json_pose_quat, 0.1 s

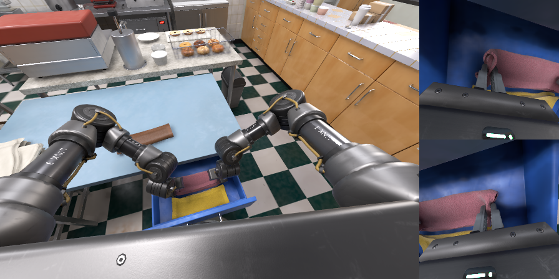R 387 -69 737, 26 13 -96, 19 -98 -8, 10. L 351 137 738, 28 -4 -96, 14 -99 9, 10. Base. Head -6 54. Camera 123 -7 1422, 58 -6 -81, -10 -100 0
{"right": {"position": [0.387, -0.069, 0.737], "rotation": [0.054, -0.985, -0.091, -0.135], "gripper": 0.010}, "left": {"position": [0.351, 0.137, 0.738], "rotation": [0.034, 0.986, 0.077, 0.141], "gripper": 0.010}, "base": [0.000, 0.000, 0.000], "head": [-0.099, 0.948]}

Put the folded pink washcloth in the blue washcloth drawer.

{"right": {"position": [0.388, -0.068, 0.734], "rotation": [0.055, -0.985, -0.091, -0.135], "gripper": 0.006}, "left": {"position": [0.353, 0.137, 0.733], "rotation": [0.033, 0.986, 0.077, 0.141], "gripper": 0.001}, "base": [0.000, 0.000, -0.001], "head": [-0.100, 0.947]}
